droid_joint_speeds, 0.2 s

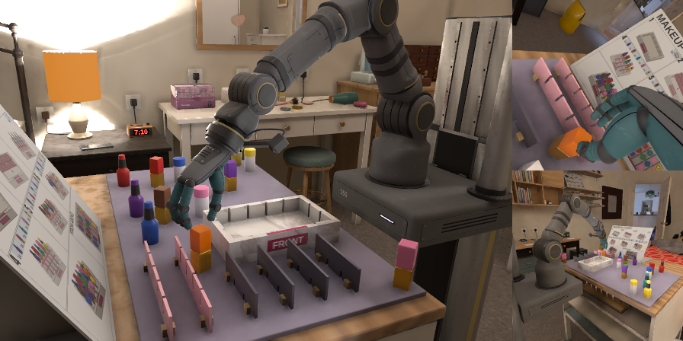R joints -11 30 5 92 -2 19 -3, 592 155 103, 5 -1 -100, 95 32 4, 33, tips 13 17 104, 17 62 105, 3 62 105. Torso joints 471. Base. Camera 745 720 377, -38 -87 -32, -92 39 2

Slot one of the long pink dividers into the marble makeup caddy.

[-0.94, 0.44, -0.86, -0.61, -0.27, 0.40, 1.32, 0.60, 0.000, 0.000, 0.000, 0.000, 0.000, 0.000, 0.000, 0.000, 0.000, 0.000, 0.000, 0.000, 0.00]
